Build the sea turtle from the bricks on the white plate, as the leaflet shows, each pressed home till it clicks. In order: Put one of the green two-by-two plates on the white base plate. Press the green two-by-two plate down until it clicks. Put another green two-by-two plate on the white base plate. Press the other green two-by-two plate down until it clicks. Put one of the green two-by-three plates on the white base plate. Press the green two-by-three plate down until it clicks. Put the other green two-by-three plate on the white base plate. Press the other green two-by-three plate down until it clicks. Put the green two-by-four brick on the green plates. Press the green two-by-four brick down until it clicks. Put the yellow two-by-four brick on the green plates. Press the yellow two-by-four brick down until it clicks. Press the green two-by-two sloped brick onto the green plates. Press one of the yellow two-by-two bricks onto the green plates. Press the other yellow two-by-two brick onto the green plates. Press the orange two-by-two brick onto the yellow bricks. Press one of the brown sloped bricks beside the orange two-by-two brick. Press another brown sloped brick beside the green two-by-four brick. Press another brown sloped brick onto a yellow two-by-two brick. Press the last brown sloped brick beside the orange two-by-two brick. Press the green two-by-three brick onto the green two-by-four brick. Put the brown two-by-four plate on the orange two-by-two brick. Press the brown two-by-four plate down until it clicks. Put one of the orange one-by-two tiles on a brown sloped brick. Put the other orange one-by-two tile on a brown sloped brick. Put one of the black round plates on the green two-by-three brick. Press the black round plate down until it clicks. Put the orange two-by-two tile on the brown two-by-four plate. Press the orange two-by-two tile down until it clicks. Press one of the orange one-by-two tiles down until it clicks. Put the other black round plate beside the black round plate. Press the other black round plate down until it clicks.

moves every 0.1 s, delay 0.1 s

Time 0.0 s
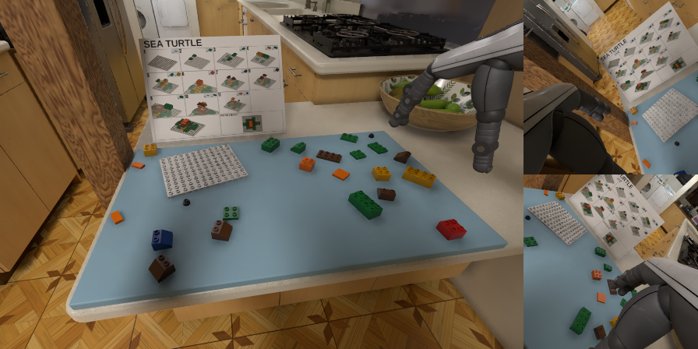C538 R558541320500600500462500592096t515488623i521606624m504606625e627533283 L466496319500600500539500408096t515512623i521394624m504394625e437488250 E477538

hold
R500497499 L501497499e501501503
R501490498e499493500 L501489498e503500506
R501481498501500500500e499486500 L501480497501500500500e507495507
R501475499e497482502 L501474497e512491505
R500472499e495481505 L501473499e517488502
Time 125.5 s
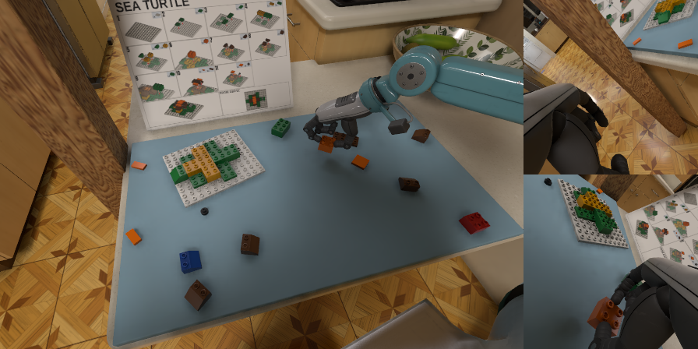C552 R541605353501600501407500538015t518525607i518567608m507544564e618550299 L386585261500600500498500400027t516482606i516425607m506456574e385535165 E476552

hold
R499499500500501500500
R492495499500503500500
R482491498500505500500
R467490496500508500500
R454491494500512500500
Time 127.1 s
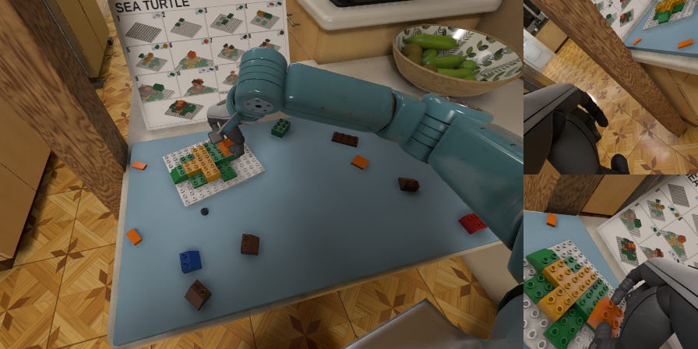C552 R483599345502600499441502580016t518525607i518567608m507545563e569566322 L386585261500600500498500400027t516482606i516425607m506456574e385535165 E476552

R475504496500507500500
R482507497500504500500
R490508499501502500500
R497508500
R500505500
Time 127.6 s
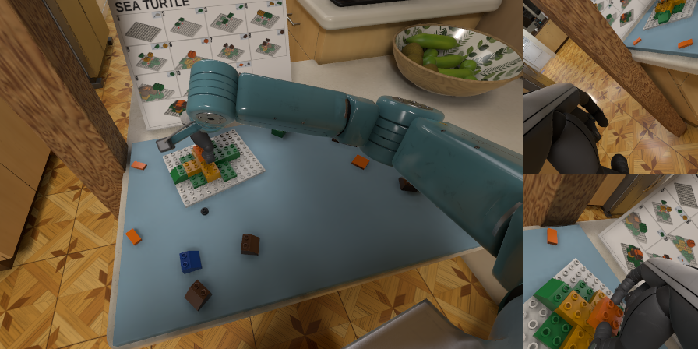C552 R472602344503600499450502587016t518525607i518567608m507545563e555567321 L386585261500600500498500400027t516482606i516425607m506456574e385535165 E476552

hold
R500501500
hold
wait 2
R500500499
R500501499499500501500
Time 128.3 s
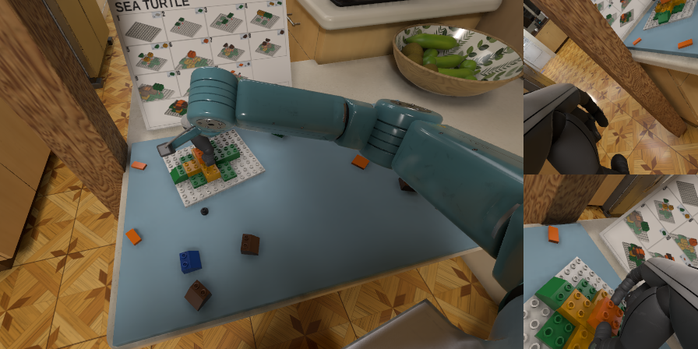C552 R472603344502600499450502586016t518525607i518567608m507545563e555568321 L386585261500600500498500400027t516482606i516425607m506456574e385535165 E476552

R500503499
R500504500
R500504500
R500504500
R500504500
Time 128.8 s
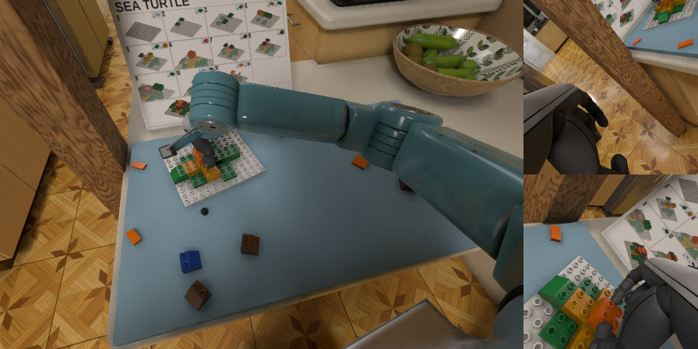C552 R472605343502600498450502586016t518525607i518567608m507545563e556569321 L386585261500600500498500400027t516482606i516425607m506456574e385535165 E476552

hold
R501503500
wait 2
R501505499t501513495i502486494
R501507499t501517493i503482492
R501510499499500499500i503482491
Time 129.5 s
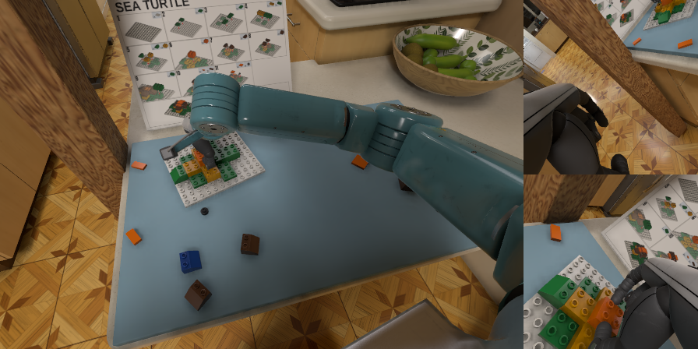C552 R472605344501600499450502586016t518525607i518567608m507545563e556569321 L386585261500600500498500400027t516482606i516425607m506456574e385535165 E476552

R502512498t501518493i503481491
R502513498498500499500
R503515497
R503515497
hold
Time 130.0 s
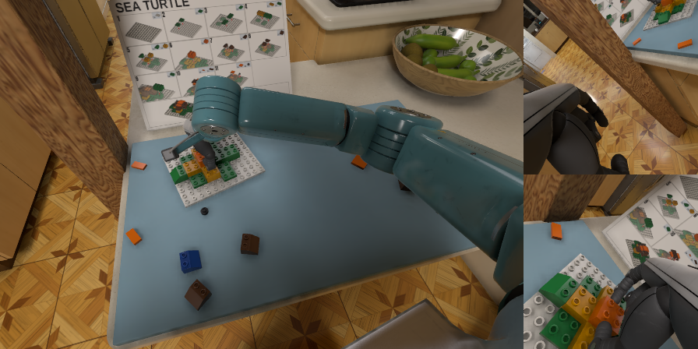C552 R472606344501600498450502587016t518525606i519567607m507545563e556570321 L386585261500600500498500400027t516482606i516425607m506456574e385535165 E476552

hold
hold
R501506499t500509497i500490496
R500501500499500499500t500500501i500499500
R500500500t500499500i500501500
R501498500t500498500
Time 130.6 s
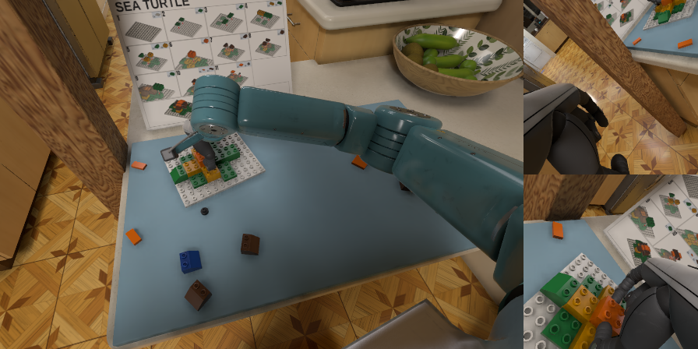C552 R472606343501600497450503586016t518525606i518568608m507545563e556570320 L386585261500600500498500400027t516482606i516425607m506456574e385535165 E476552

R501489500t500497500i500502500
R506480501500501500500t500496501i500503500
R526481505500507500500t499495500i499507500m500499504e520489504
R548489509500512500500m500500506
R560494511500515500500i498503500m500500507
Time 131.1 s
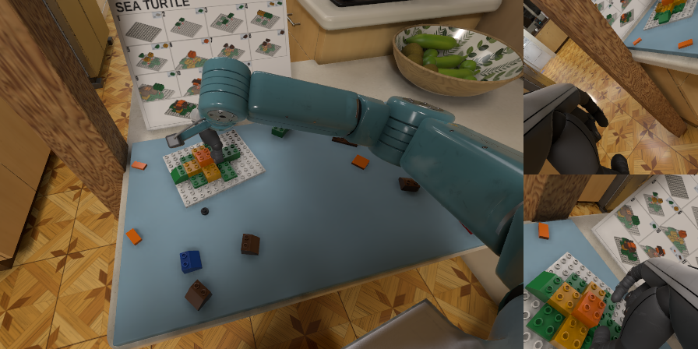C552 R479600345501600497456503590024t517520607i518574608m507544565e559567322 L386585261500600500498500400027t516482606i516425607m506456574e385535165 E476552

R563497510500516500500m500500506
R563499510500517500500i499500500m499499505
R564500511500517500500e550492488
R564500511500517499500m500500502e549488486
R564500511500517499500e547487482
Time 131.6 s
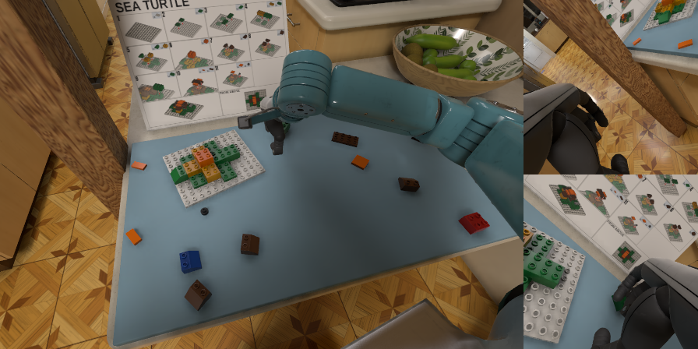C552 R516599351500600498487502599026t517518606i516575608m506543573e591564316 L386585261500600500498500400027t516482606i516425607m506456574e385535165 E476552

R563501511500516499500e545486479
R563502511500516500500e543483477
R563502511500516500500e540480475
R564502511500517499500
R564502511501517499500
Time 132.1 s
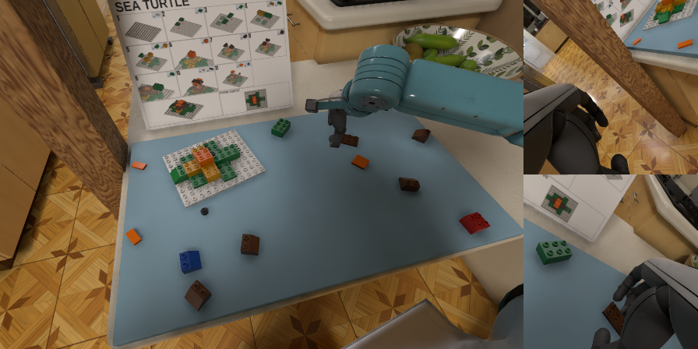C552 R546599356499600498514502599026t517518606i516575608m507544574e610557306 L386585261500600500498500400027t516482606i516425607m506456574e385535165 E476552

R563503511501516499500
R563504511501516500500
R562504511500516500500
R558505510500515500500
R552505509500514499500
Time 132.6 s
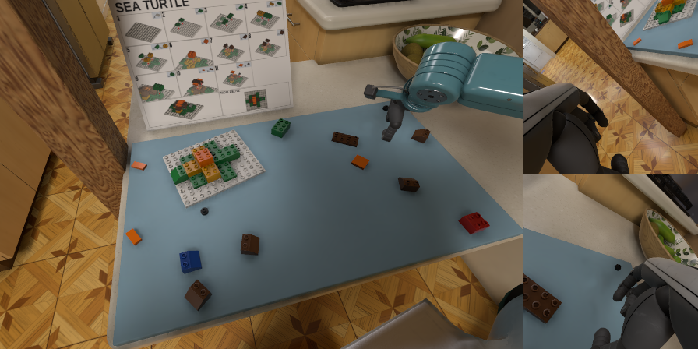C552 R580601362499600499543501590026t517518606i516575608m507544574e624544292 L386585261500600500498500400027t516482606i516425607m506456574e385535165 E476552

R543506507500511499500
R534507506501509499500
R524508504501506500500
R515507502500504500500
R507504501
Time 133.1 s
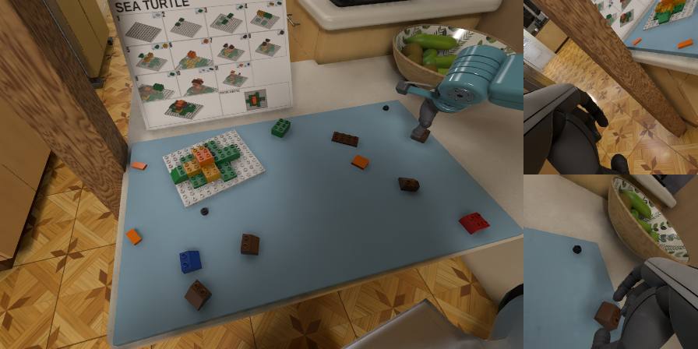C552 R599605365499600500557500582026t517518606i516575608m507544574e627538287 L386585261500600500498500400027t516482606i516425607m506456574e385535165 E476552

hold
hold
hold
R506502503
R512505505
R515510506501500499500
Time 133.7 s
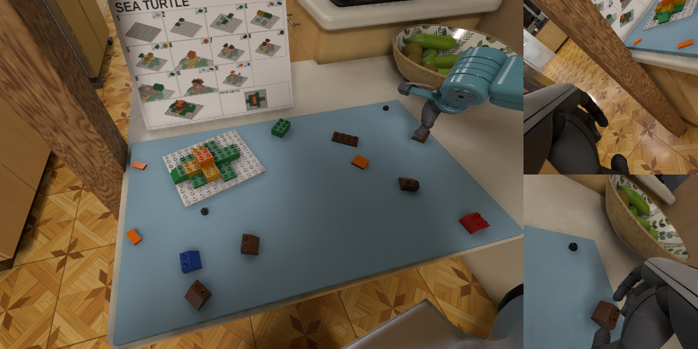C552 R600605366500600500558501581026t517518606i516575608m507544574e627538287 L386585261500600500498500400027t516482606i516425607m506456574e385535165 E476552

R514514506
R509514504
R503513502
R500508500
hold
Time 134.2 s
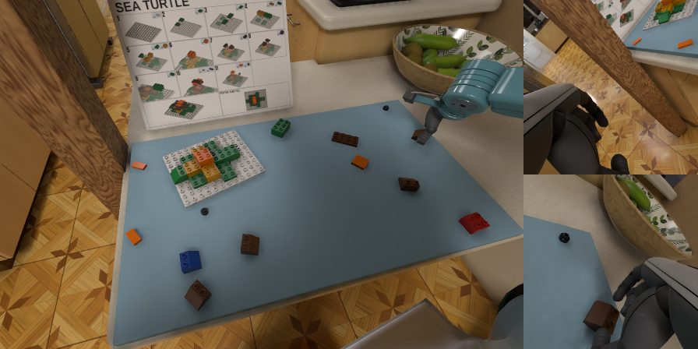C552 R606612368500600500558499581026t517518606i516575608m507544574e627539287 L386585261500600500498500400027t516482606i516425607m506456574e385535165 E476552

hold
hold
Rt500503500i500497500
Rt500505500i500495500
hold
Ri501495500
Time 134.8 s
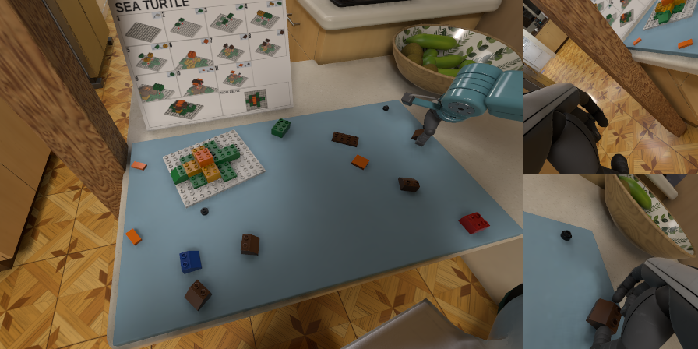C552 R606613368501600500558499581021t517521606i517572608m507544574e627540287 L386585261500600500498500400027t516482606i516425607m506456574e385535165 E476552

Ri501495500
Ri500495500
Rt501503500i500499500
Rt500502499i500498499
Rt500505498i501495497m500500497
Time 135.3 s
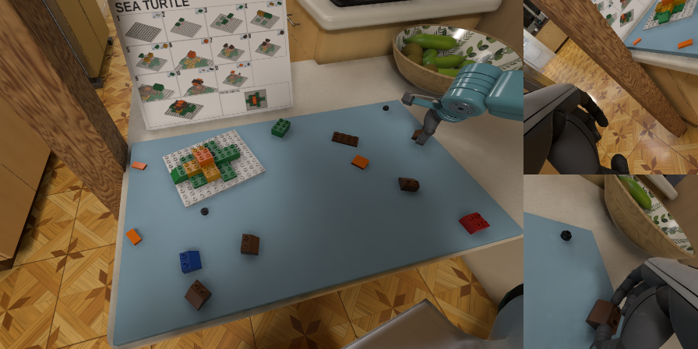C552 R606613368500600501558499581017t517524607i517568608m507544574e627540287 L386585261500600500498500400027t516482606i516425607m506456574e385535165 E476552

Rt500507497i501492496
R500499500m500500497
R500496500t501508498i502491497m500500497
R500492501m500500497
R500488500t500508497m500500497
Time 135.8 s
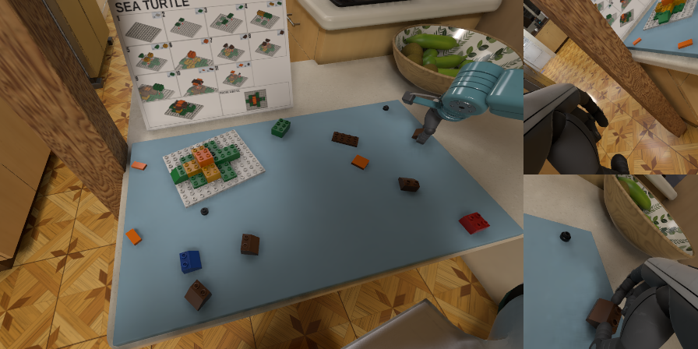C552 R606611368501600501558499581015t517525607i518567607m507544570e627539287 L386585261500600500498500400027t516482606i516425607m506456574e385535165 E476552

R500486500m500500497
R500487500
R500489500m500500497
R500494500
hold
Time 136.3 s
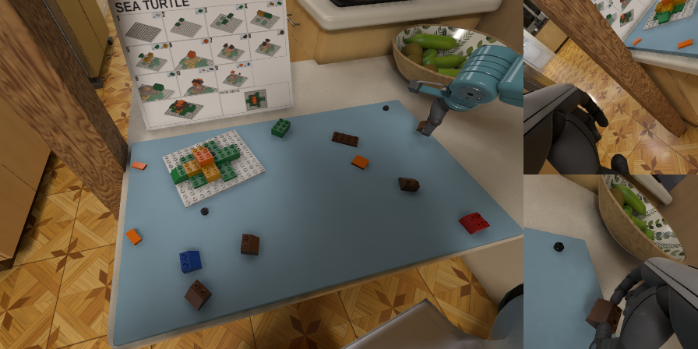C552 R606605368501600501558499581015t517525607i518567608m507544565e627537286 L386585261500600500498500400027t516482606i516425607m506456574e385535165 E476552

Ri501490496m500501498
hold
R499499500
R491494498500498500500
R479489496500495500500
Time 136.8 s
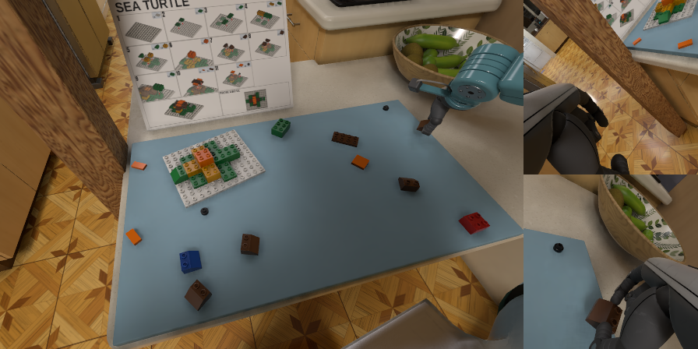C552 R605605368501600500558499581016t517525607i518567608m507545563e627537286 L386585261500600500498500400027t516482606i516425607m506456574e385535165 E476552

R463487492500491500500
R450488490499488500500
R442491488499487500500
R439493488500486500500
R438493487500486501500e485520521
